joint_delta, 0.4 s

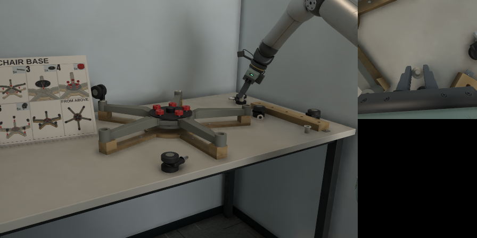R joints 24 53 -19 73 48 46 103, 659 -345 91, 43 8 -90, 20 -98 0, 24. Torso joints 460. Camera 75 974 427, 54 -79 -30, -82 -57 1

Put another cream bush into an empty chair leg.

R424351495729510406508476
